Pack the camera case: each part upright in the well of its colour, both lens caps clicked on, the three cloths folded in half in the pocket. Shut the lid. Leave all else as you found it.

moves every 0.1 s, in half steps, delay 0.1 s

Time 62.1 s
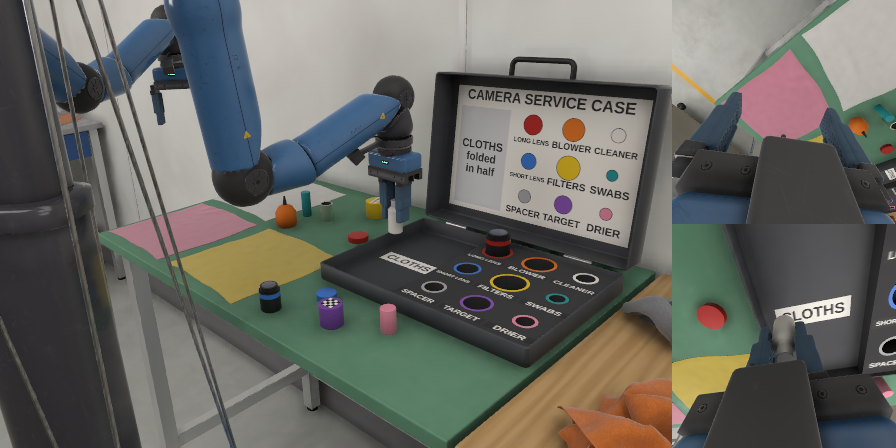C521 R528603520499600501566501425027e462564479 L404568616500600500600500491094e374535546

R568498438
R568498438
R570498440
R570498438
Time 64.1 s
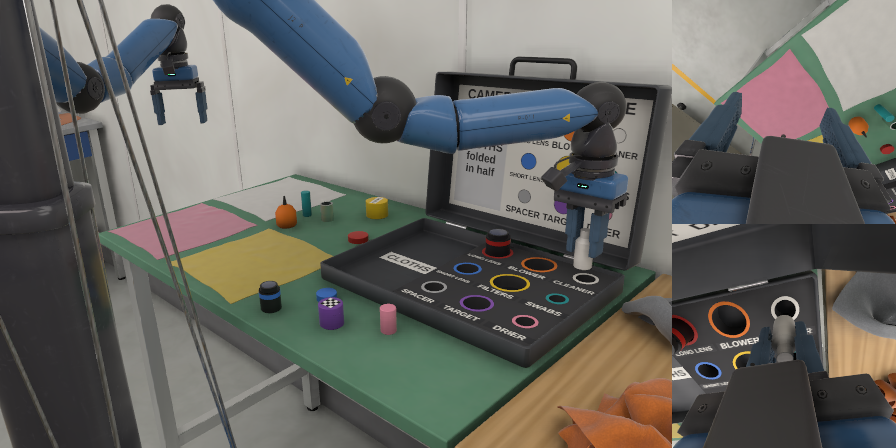C521 R596604476500600500566500425027e516541475 L404568616500600500600500491094e374535546

R503504504
R507512503
R511518502
R511522504
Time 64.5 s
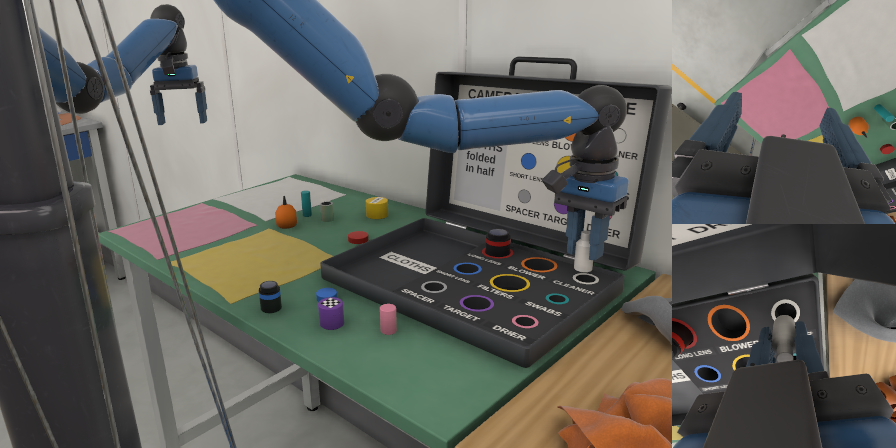C521 R597606476500600500566500425027e518539475 L404568616500600500600500491094e374535546

R507520503
R502514500
R500506500
hold
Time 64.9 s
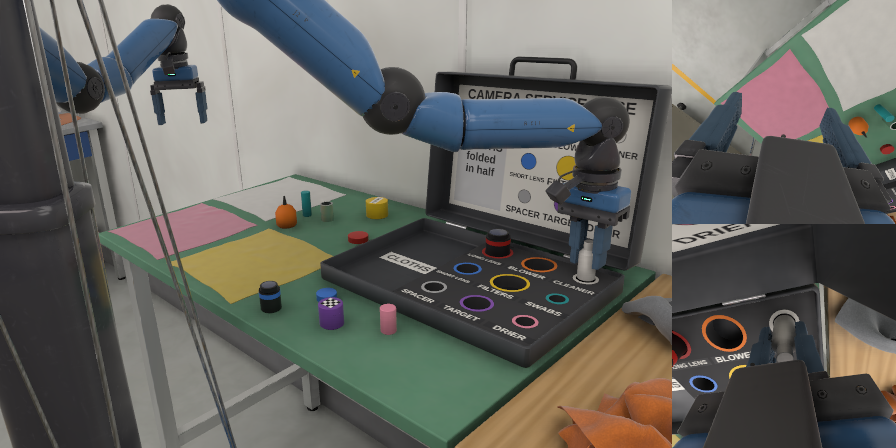C521 R598610477500600500566500425027e519538476 L404568616500600500600500491094e374535546

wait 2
R500500498
R500504498
R500508500
R500510500
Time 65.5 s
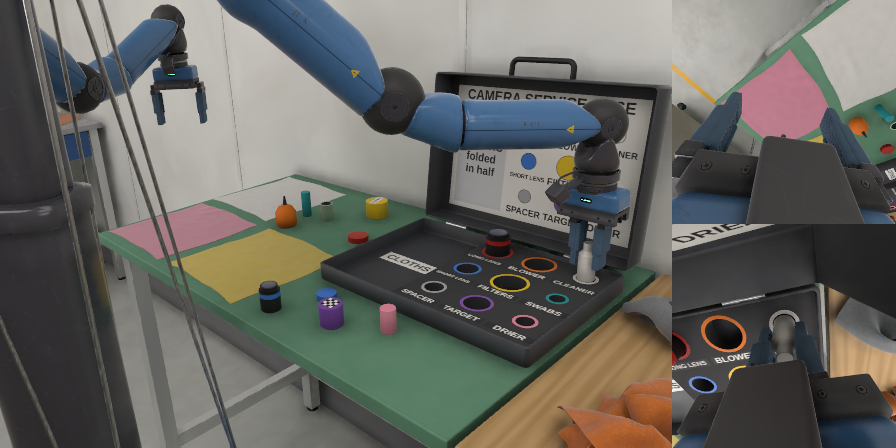C521 R598611477500600500566500425027e519538476 L404568616500600500600500491094e374535546

R500508500
R500508498
R498510498
R500510498
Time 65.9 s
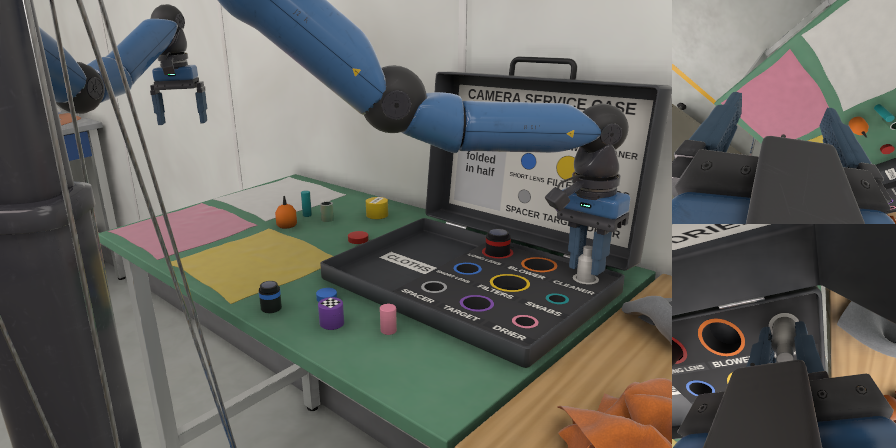C521 R598613477500600500566500425027e520537476 L404568616500600500600500491094e374535546

R500508500
R500508500
R500508500
R500508500
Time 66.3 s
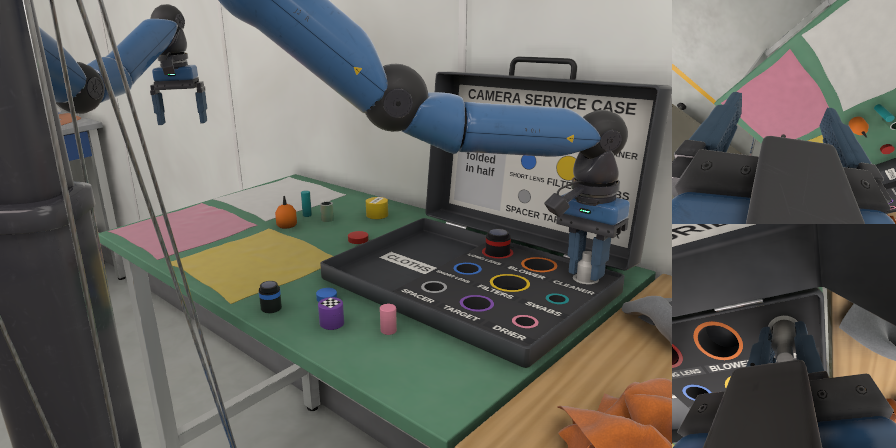C521 R598615477500600500566500425027e521536476 L404568616500600500600500491094e374535546

R500506500
hold
hold
hold
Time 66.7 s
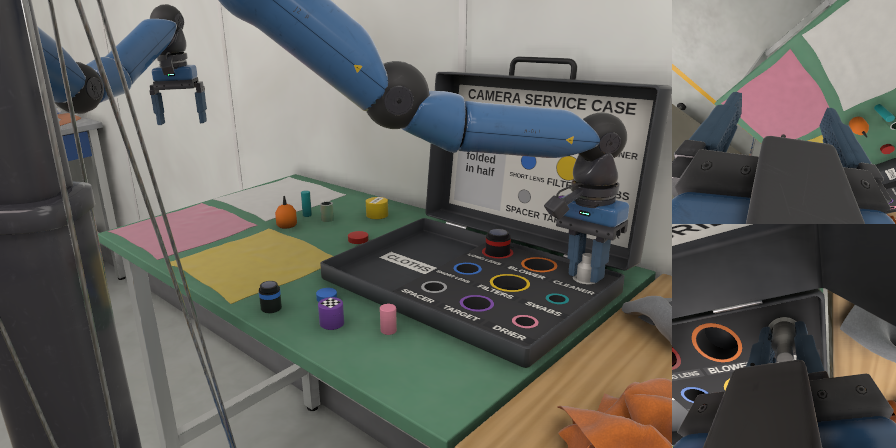C521 R598615477500600500566500425027e521536476 L404568615500600500600500491094e374535546

R502502500
hold
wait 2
R500500500
hold
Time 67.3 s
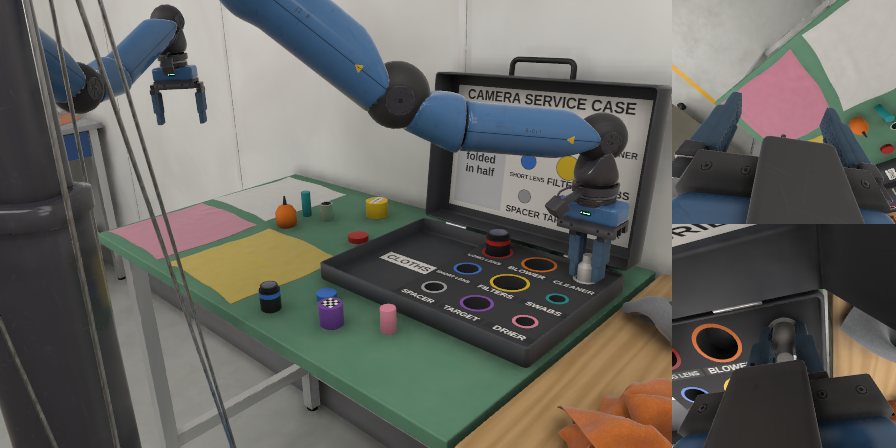C521 R598615477500600500566500425027e521536476 L404568616500600500600500491094e374535546

hold
hold
hold
R500500500500500500515
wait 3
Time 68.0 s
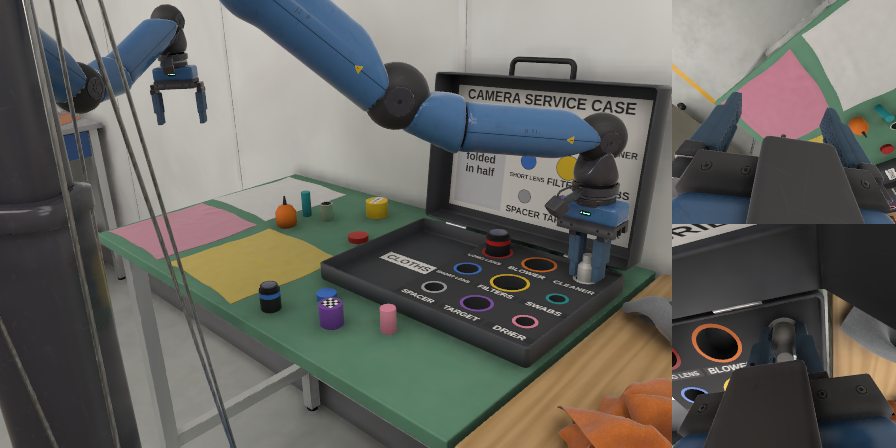C521 R598615477500600500566500425041e521536476 L404568616500600500600500491094e374535546

hold
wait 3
R500488498
R498476498
R494460499
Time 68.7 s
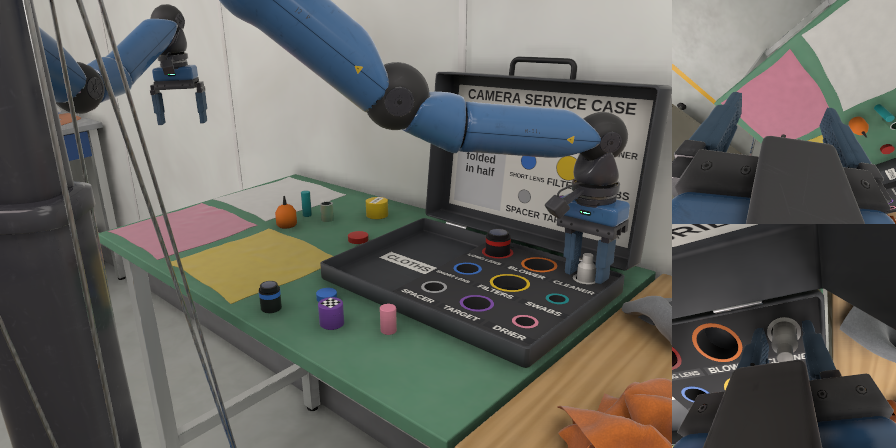C521 R598614477500600500566500425042e520537476 L404568616500600500600500491094e374535546

R490448500
R490452500
R490468500
R494484499
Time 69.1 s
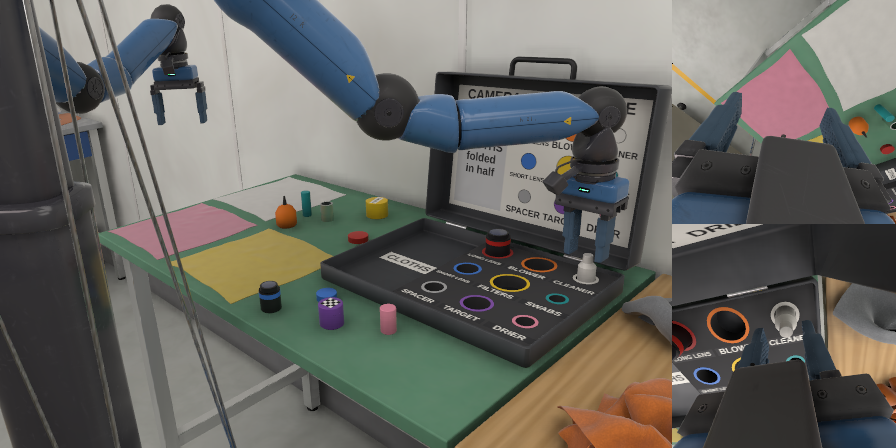C521 R596604477500600500566500425042e516541475 L404568616500600500600500491094e374535546

hold
hold
R484500511
R466498525500500498503
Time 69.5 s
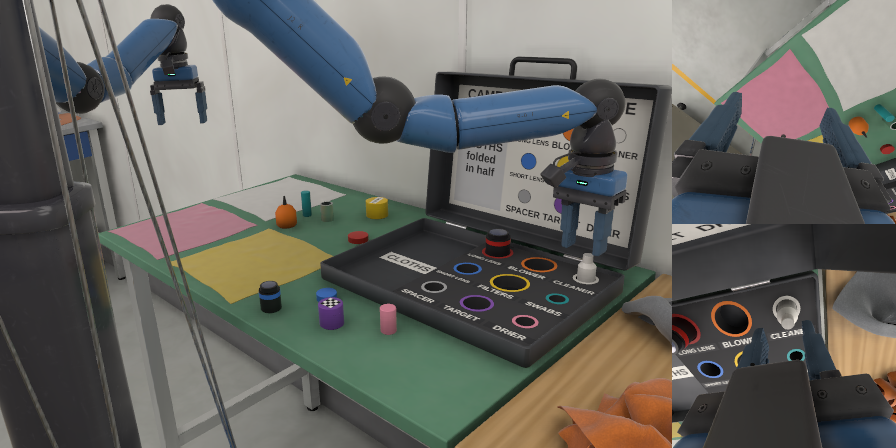C521 R596603477500600500566500425042e515542476 L404568616500600500600500491094e374535546

R447498541
R432498551500500500505
R427500556
R427500556
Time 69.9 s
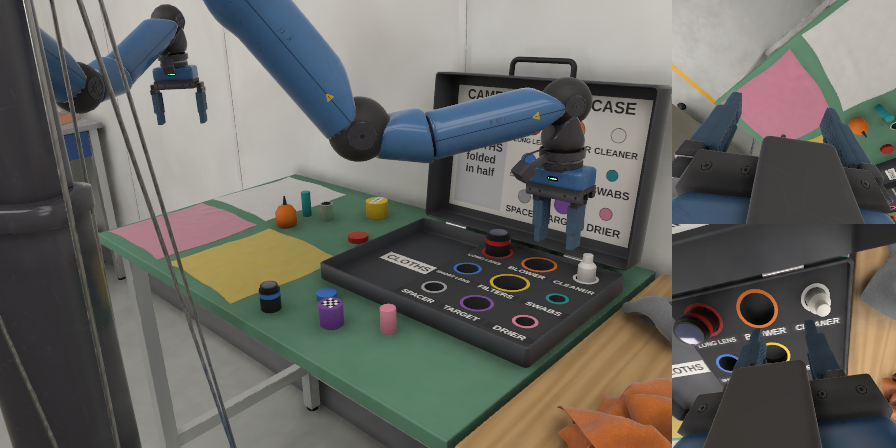C521 R583602486501600500566499425047e501552480 L404568616500600500600500491094e374535546

R427500556
R427500554500498502503
R427500554
R425500557
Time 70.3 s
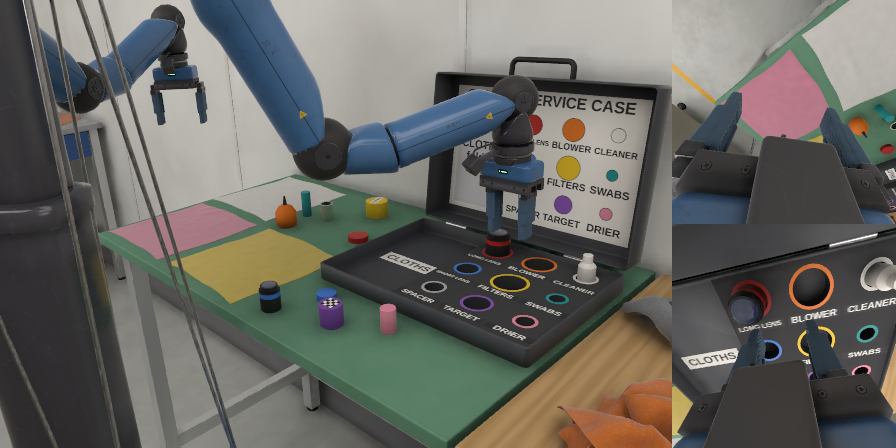C521 R567602498501600500567499426050e488558482 L404568616500600500600500491094e374535546

R425500557
R427498554500500500504
R429498554
R427500554500500502500
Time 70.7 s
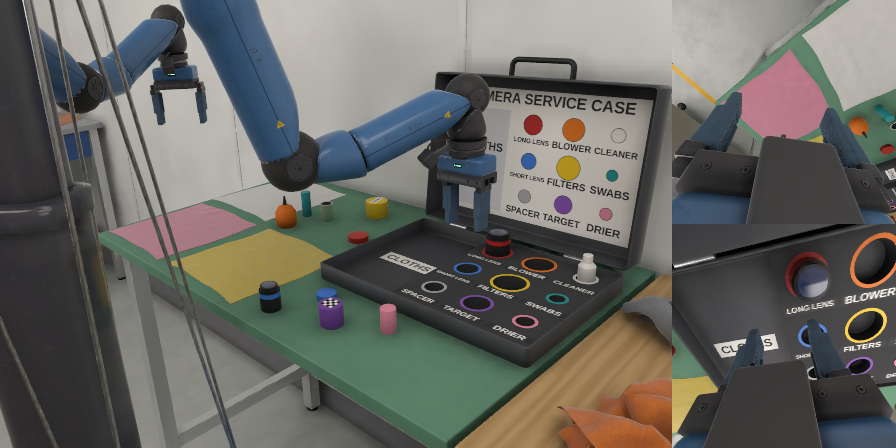C521 R550602511501600499567499426054e476562483 L404568616500600500600500491094e374535546

R427500554
R427500556500500502503
R427500556
R427498554
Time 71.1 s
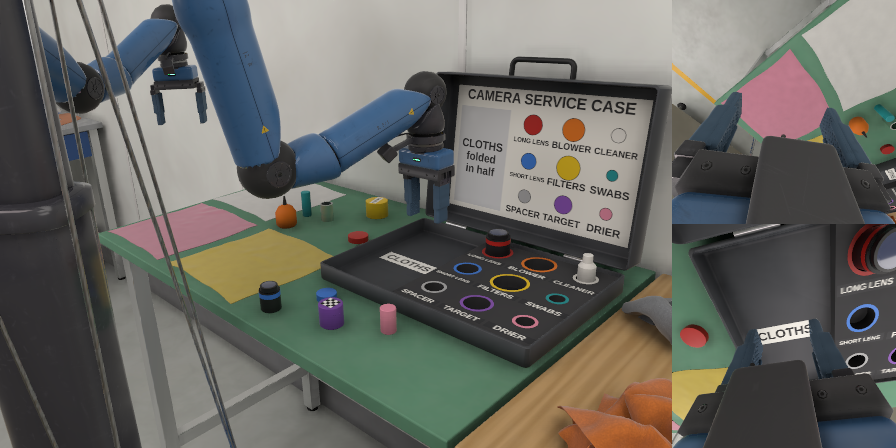C521 R534602523501600499567499426057e467563483 L404568616500600500600500491094e374535546

R427498554
R427500556502500500504
R427500556
R427498556
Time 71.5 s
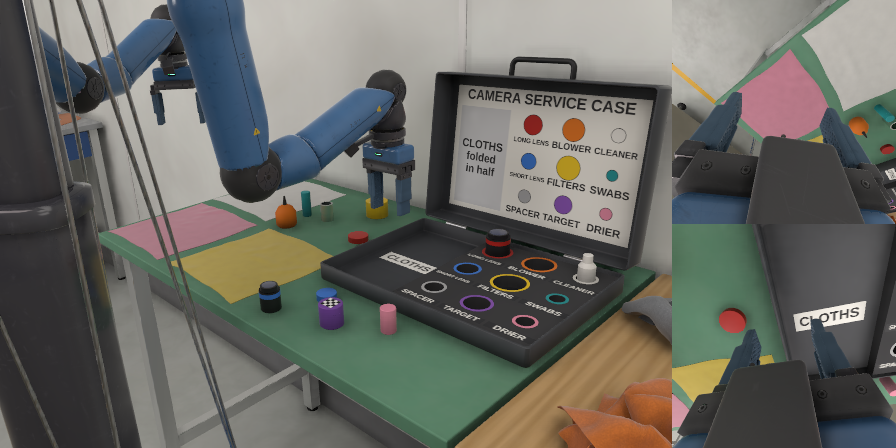C521 R518602535501600499567499426061e462564482 L404568616500600500600500491094e374535546

R427498556500500502500
R427500556500500502503
R427500556
R427498556
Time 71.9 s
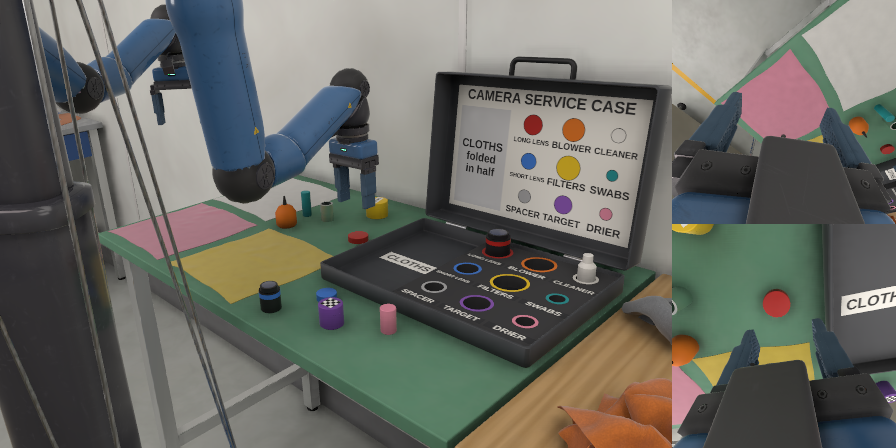C521 R501602548501600499567499426064e460564483 L404568616500600500600500491094e374535546

R427498556
R429498556502500502504
R427498556
R428500558
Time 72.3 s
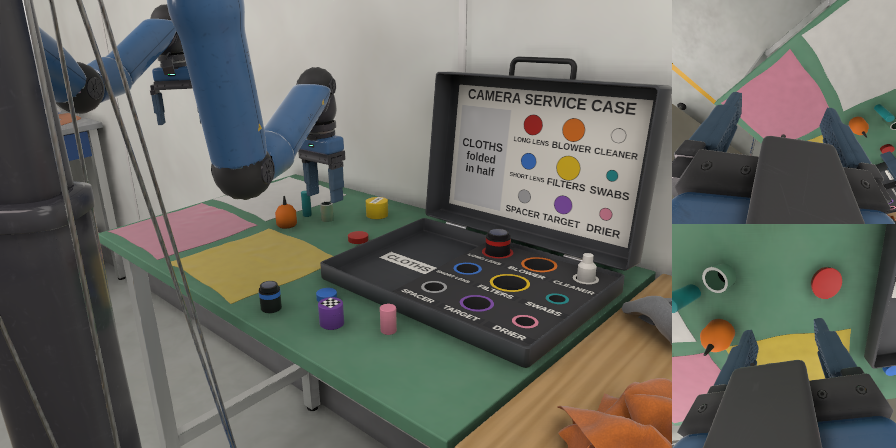C521 R485601560501600499567499425068e459563488 L404568616500600500600500491094e374535546

R428500558
R431498554
R443498545
R459498532500500502503
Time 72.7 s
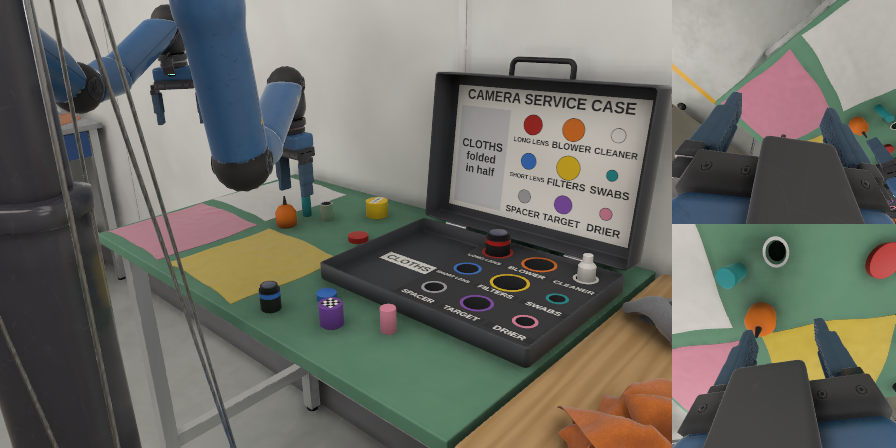C521 R470601572501600500567499426068e458562496 L404568616500600500600500491094e374535546

R479498516
hold
hold
hold
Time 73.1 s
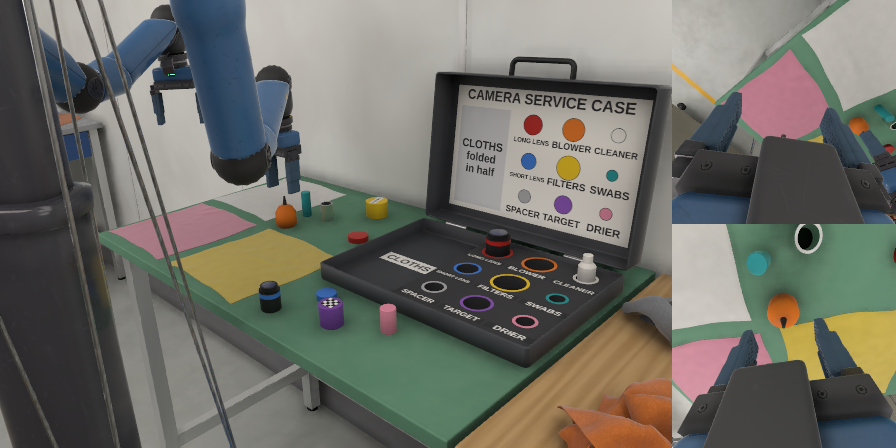C521 R466601575500600499567499425071e457561498 L404568616500600500600500491094e374535546

hold
hold
R498510500
R498522500500500500495
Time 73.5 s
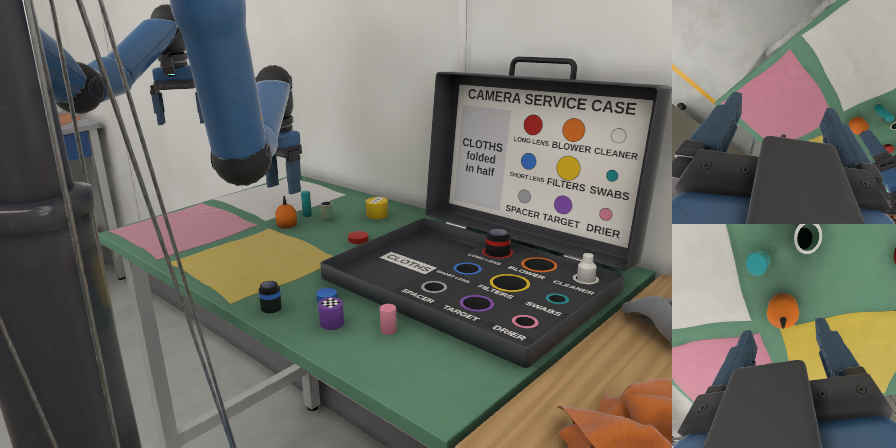C521 R465603575500600500567500425071e457561498 L404568616500600500600500491094e374535546

R500534500
R500544500
R500548500
R500544500
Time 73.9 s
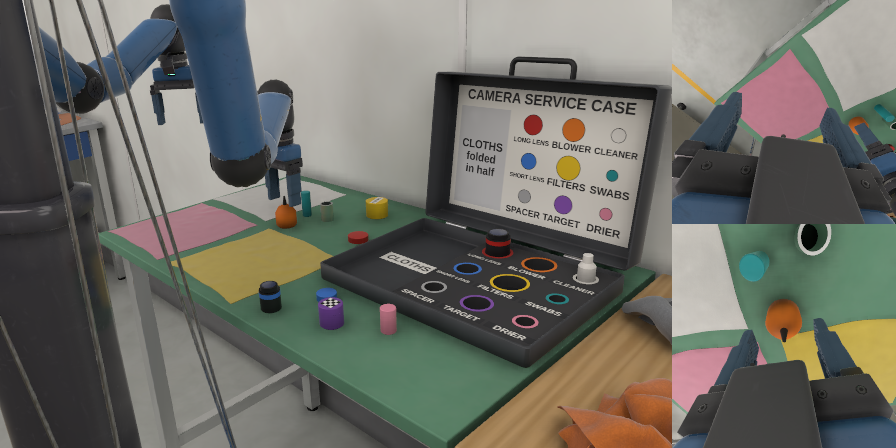C521 R466611575500600499567499425066e457562496 L404568616500600500600500491094e374535546

R500536500
R500526500
R500514500
hold
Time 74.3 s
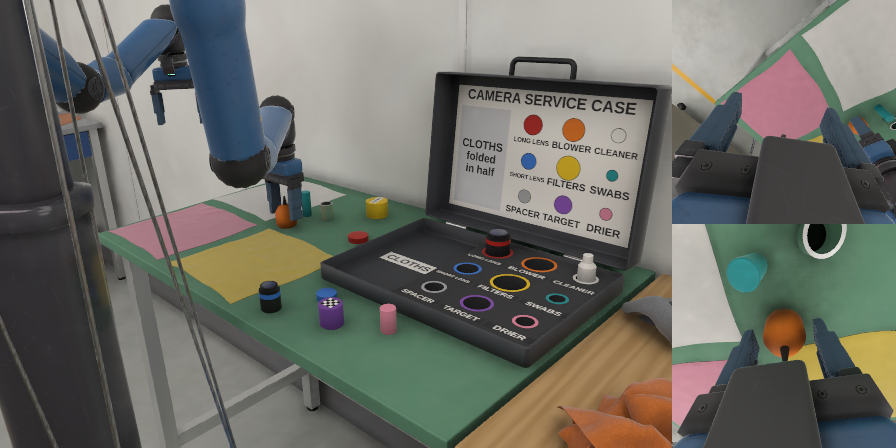C521 R466617575500600499567500425066e457562496 L404568616500600500600500491094e374535546

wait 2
R500498500502500500460
R500498500500500500460
R500500498500500500460
hold
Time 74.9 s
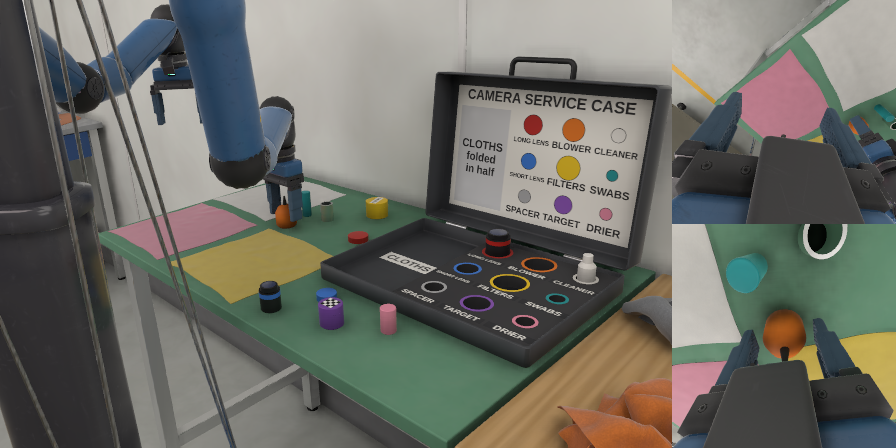C521 R466617575500600500567500425065e457562496 L404568616500600500600500491094e374535546

R500500500500500500460
R500498500500500500460
R500498500500500500490
R500500500500500500490
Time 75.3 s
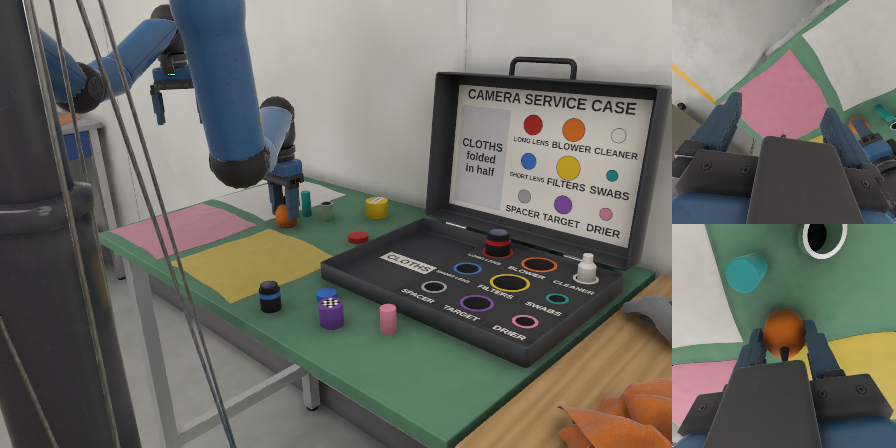C521 R466617575500600500567500425047e457562495 L404568616500600500600500491094e374535546

R500500500500500500490
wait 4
R502480498
R507460493
R521446480
R536442467500502500500
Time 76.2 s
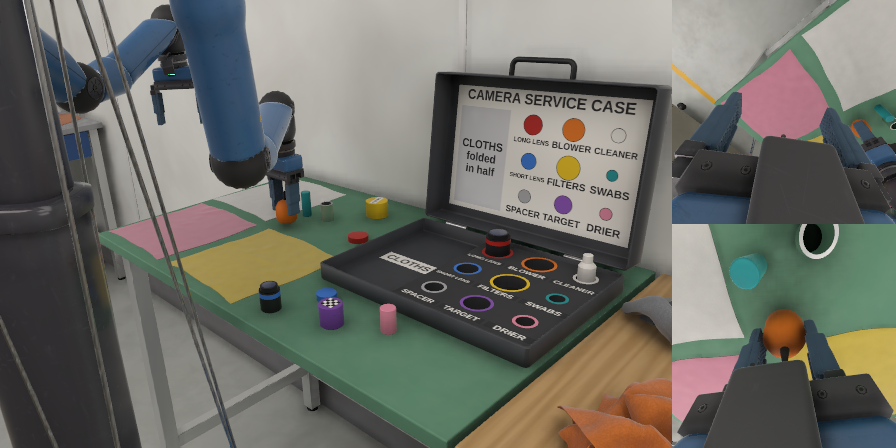C521 R467612574500600500567500425047e458562494 L404568616500600500600500491094e374535546

R550458454
R561478444
R566492439
R567496436
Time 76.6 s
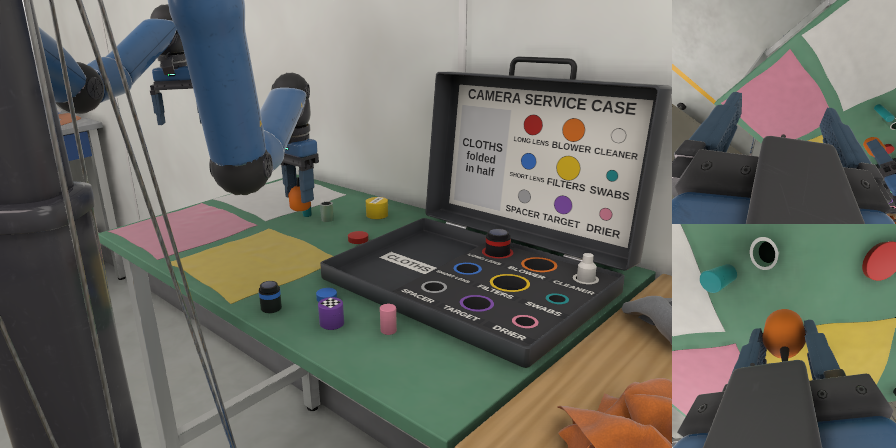C521 R479604563500600501566501425047e459563487 L404568616500600500600500491094e374535546

R567498436
R566498439
R566500439
R568498438
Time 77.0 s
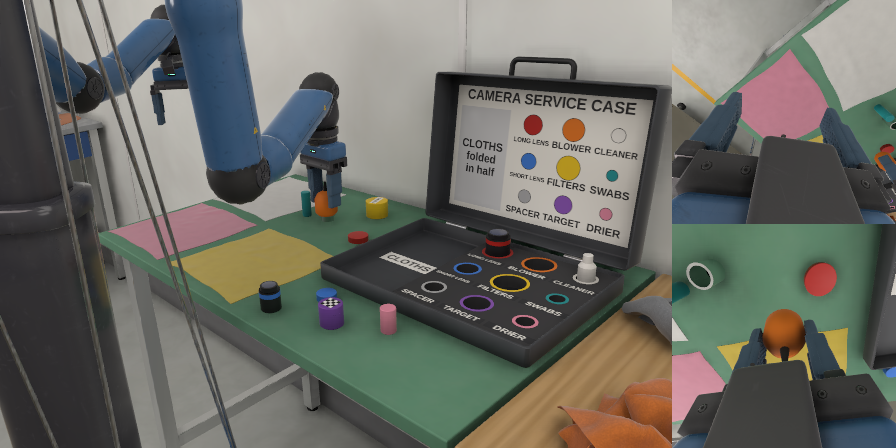C521 R493603550499600501566501425047e458564480 L404568616500600500600500491094e374535546

R567498436
R568498438
R568500438
R567498436
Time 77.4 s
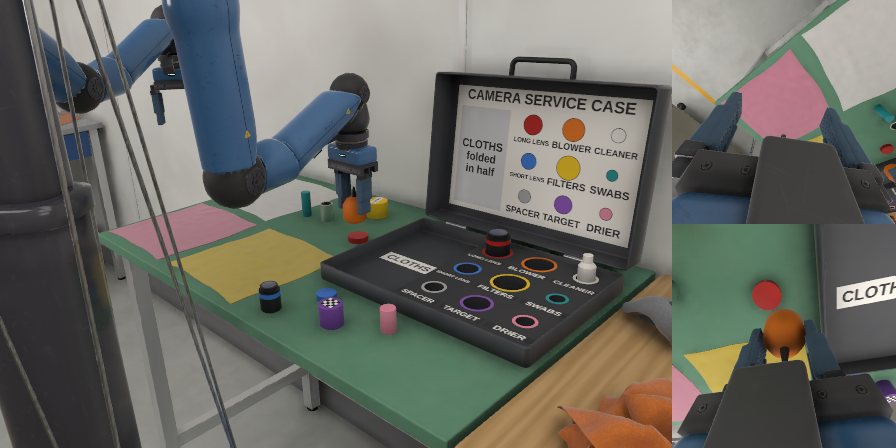C521 R508603536499600501566501425047e458564477 L404568616500600500600500491094e374535546

R567498436
R568498438
R568498438
R568498438
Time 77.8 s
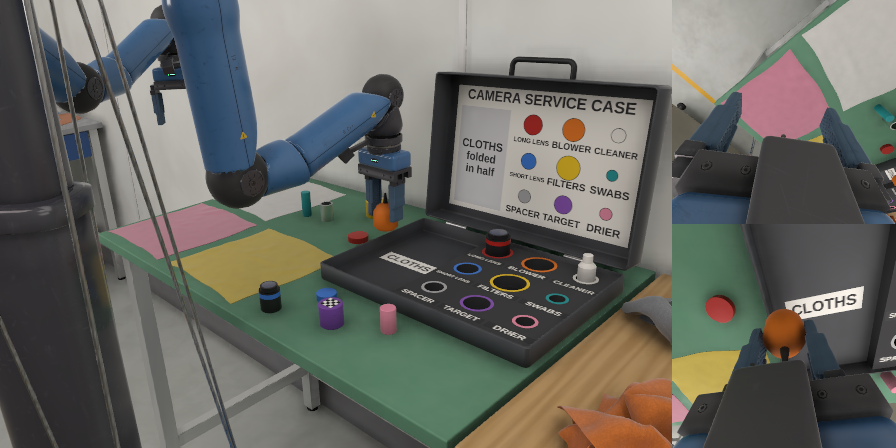C521 R523603522499600501566501425047e460564478 L404568616500600500600500491094e374535546

R568498438
R568498438
R570498438
R570498438
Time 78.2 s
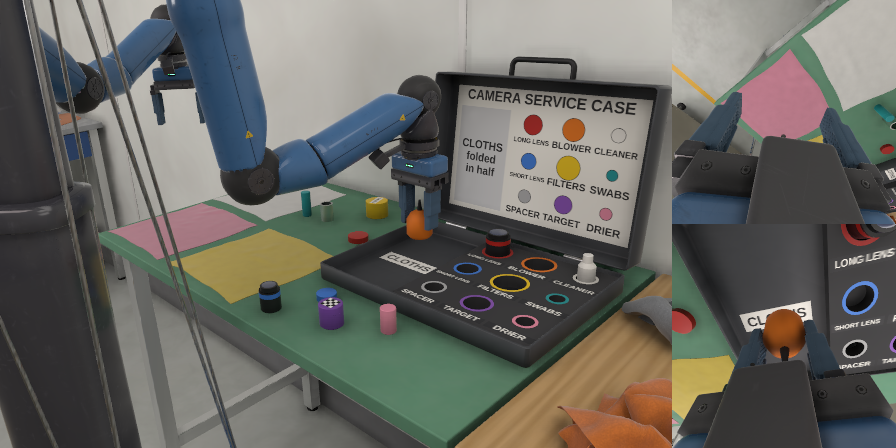C521 R537602509499600501566501425047e467563479 L404568616500600500600500491094e374535546

R568498438
R570498438
R572498442
R574500448
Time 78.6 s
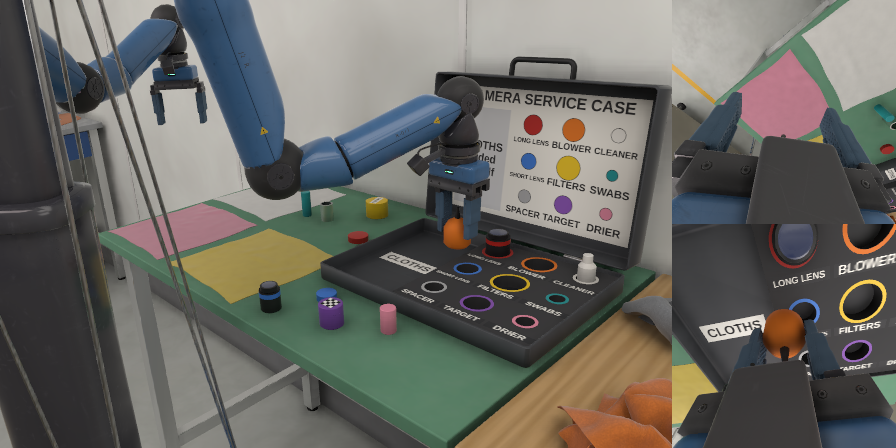C521 R553602495499600501566501425047e479561479 L404568616500600500600500491094e374535546

R577500453
R580502463
R585504484
R580506505
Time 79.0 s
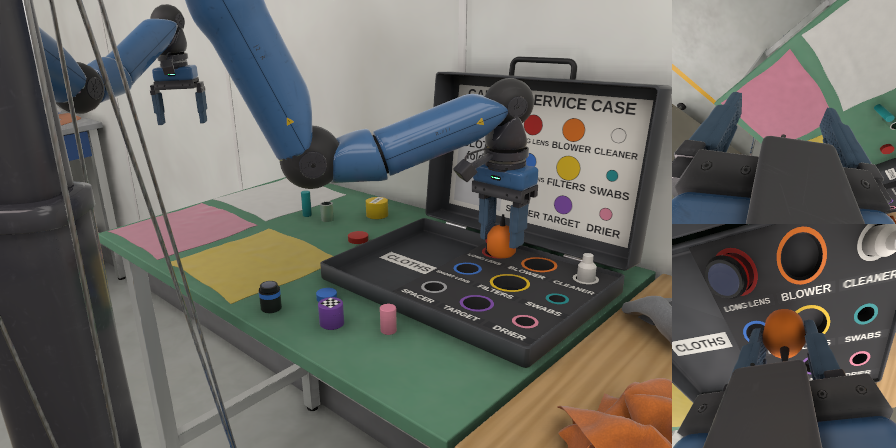C521 R570603486499600500566501425047e494555478 L404568615500600500600500491094e374535546

R561506523
R538504531
R516500521
R503498507
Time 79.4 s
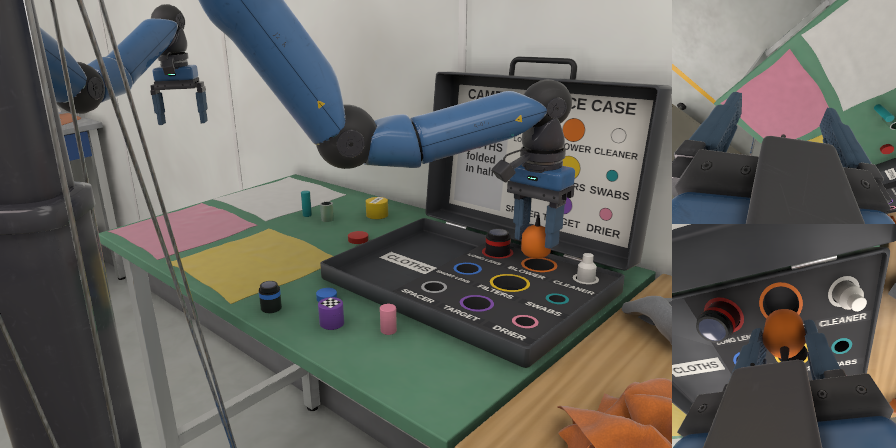C521 R582604491499600500566500425047e503551481 L404568616500600500600500491094e374535546

hold
hold
R502506502
R505514503
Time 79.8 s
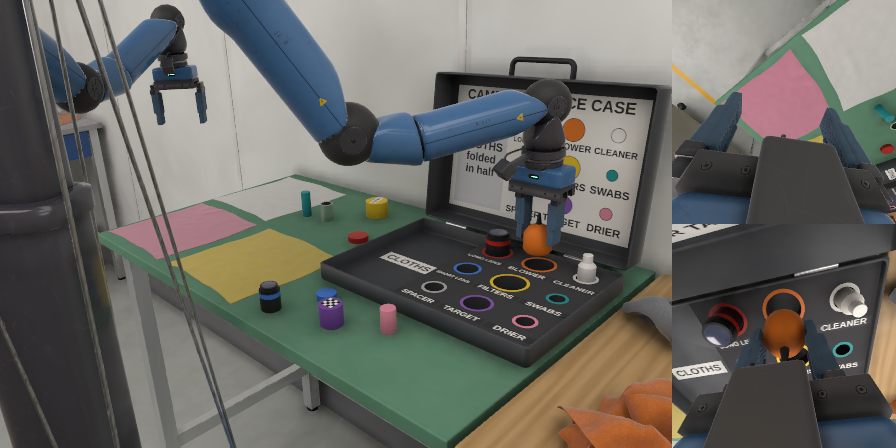C521 R582604491500600500566500425047e503550481 L404568615500600500600500491094e374535546

R507520505500498500500
R507524507
R505522503
R502516500
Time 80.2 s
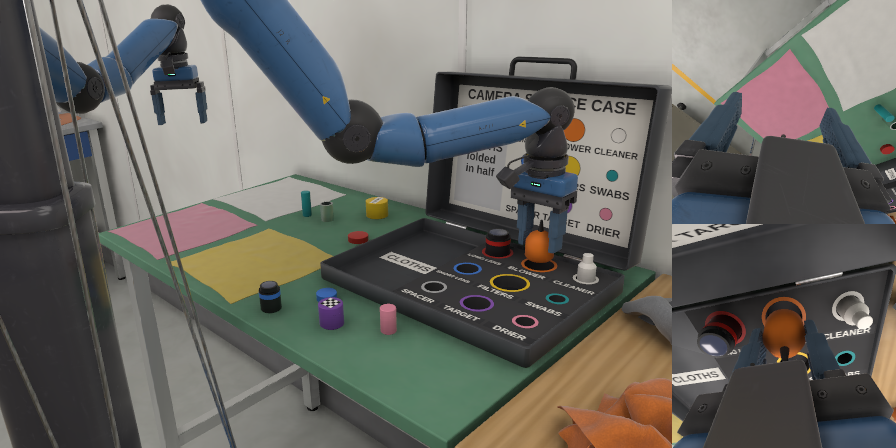C521 R584609492500600500567500425047e504549481 L404568616500600500600500491094e374535546

hold
R500502500
hold
hold
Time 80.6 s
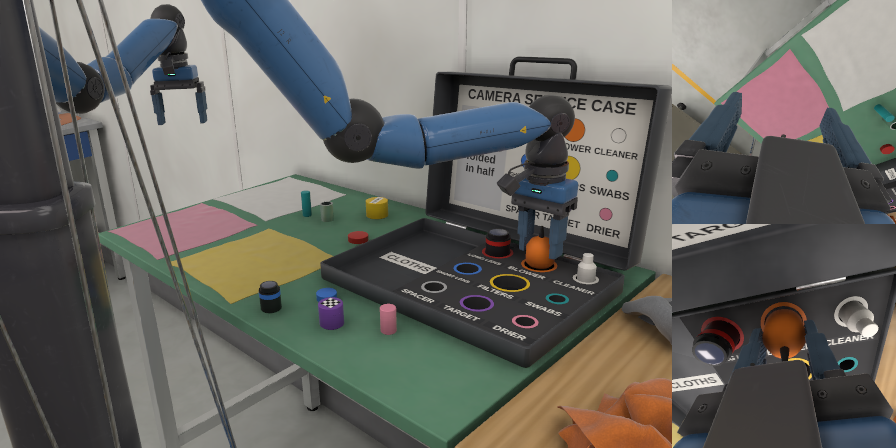C521 R584611492500600500567500425047e505549481 L404568616500600500600500491094e374535546

hold
R500502500
R500506500
R500508498
R500508498
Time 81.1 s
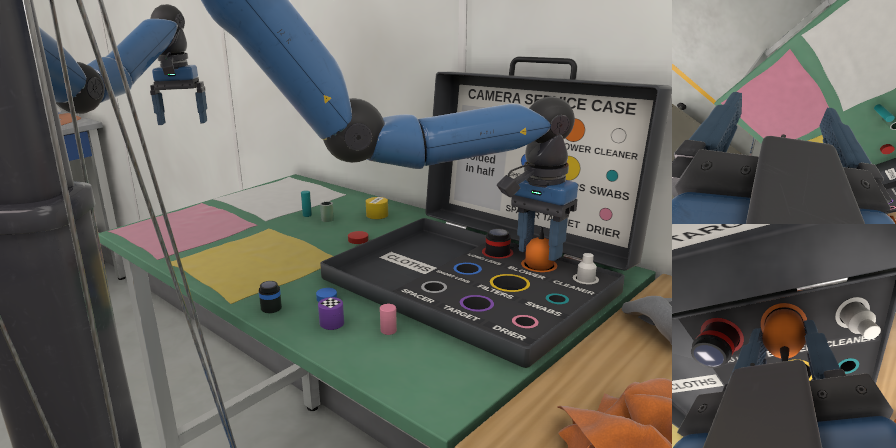C521 R584612492500600500567500425047e505549481 L404568616500600500600500491094e374535546

R500508500
R498510500
R498508500
R500508500
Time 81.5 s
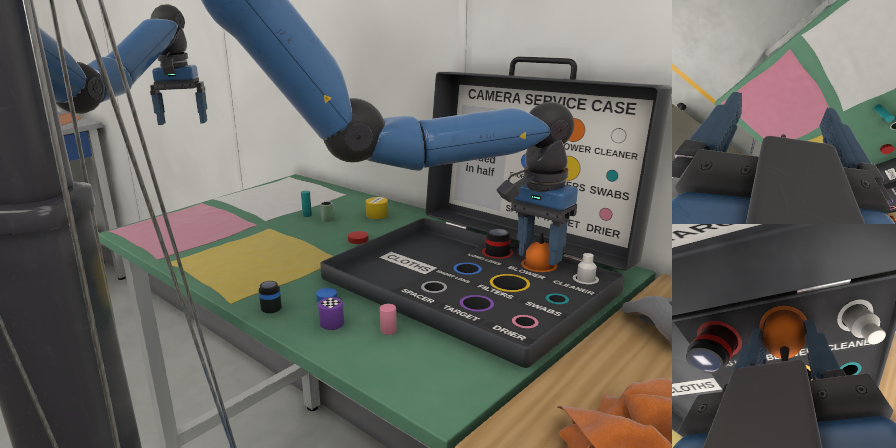C521 R584614492500600500567500425047e505549481 L404568616500600500600500491094e374535546

R500508500500500498500
R500508500
R500510500
R500508500
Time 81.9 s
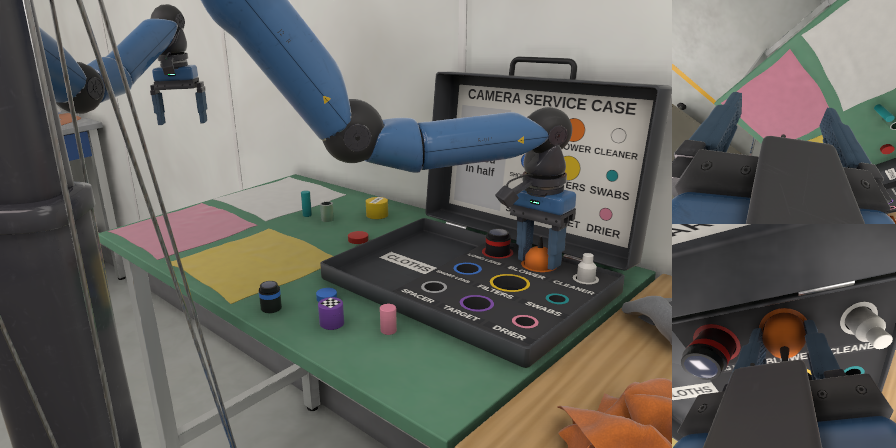C521 R584616492501600500567500425047e504549481 L404568616500600500600500491094e374535546

hold
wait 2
R500504500500500500513
hold
hold
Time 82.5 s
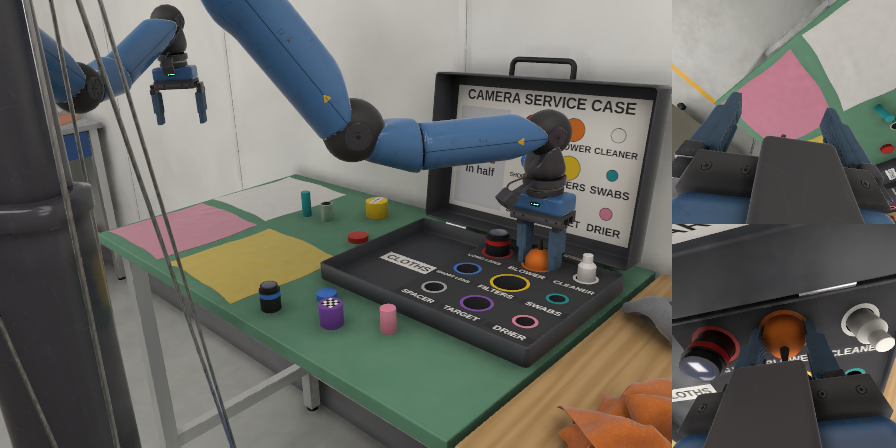C521 R584616492501600500567500425047e505549482 L404568615500600500600500491094e374535546

hold
R498504500
hold
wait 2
R498488500
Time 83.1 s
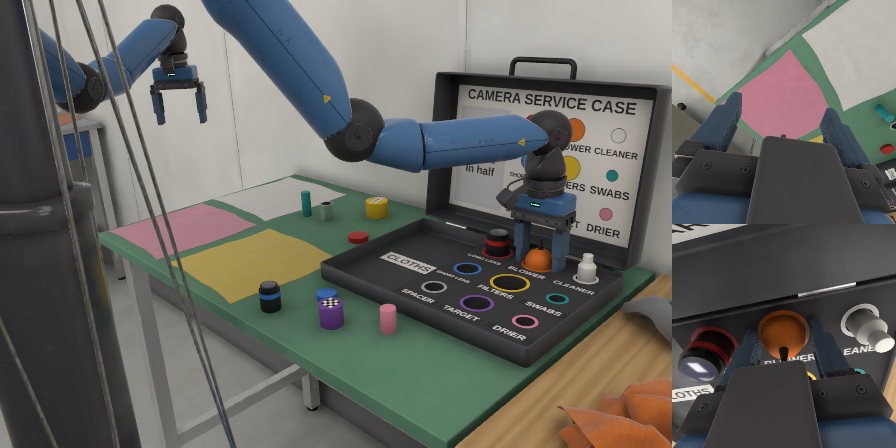C521 R584616492501600500567500425059e505549481 L404568615500600500600500491094e374535546

R498470500498502500500
R496448501
R494436499500500502500
R491444498
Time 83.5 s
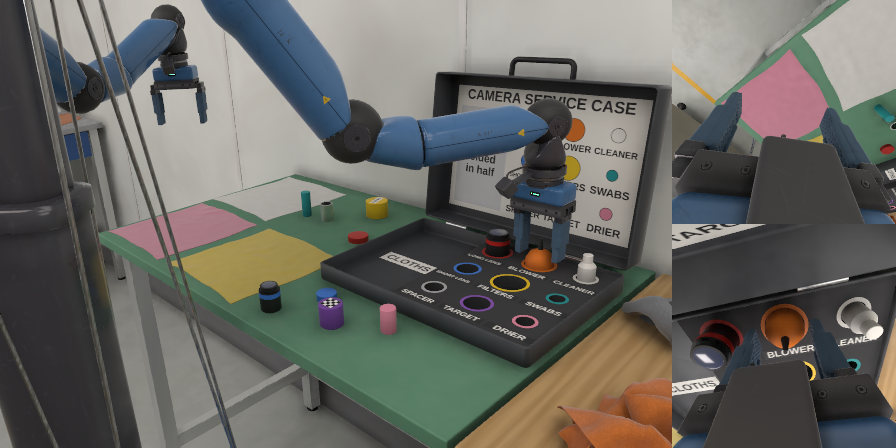C521 R583608493500600499566499425060e504550482 L404568616500600500600500491094e374535546

R493460495
R493480497
hold
hold
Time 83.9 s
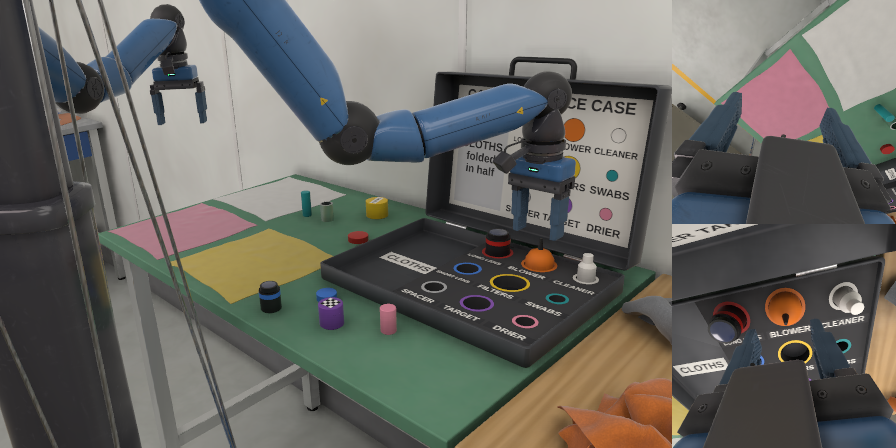C521 R582601492500600500566500425060e503550481 L404568615500600500600500491094e374535546

hold
R486500513
R470500526500500500503
R450500540
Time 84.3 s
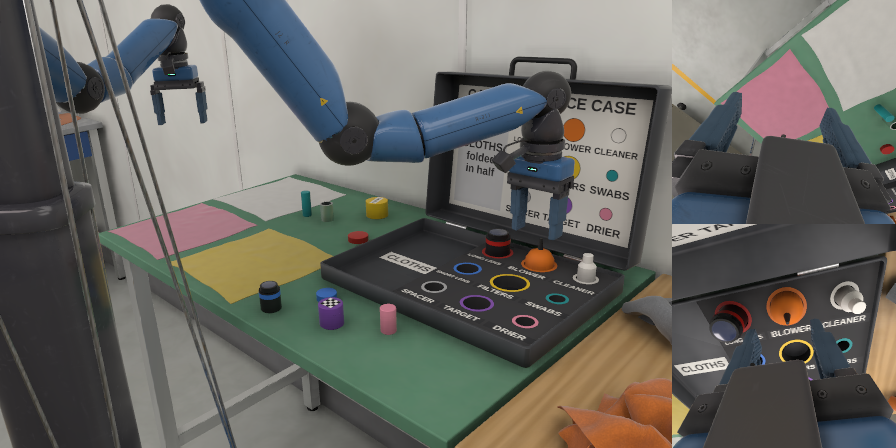C521 R579601495500600500566500425060e500552482 L404568615500600500600500491094e374535546

R436498551500500500504
R433500555
R433500555500500500506
R433500555
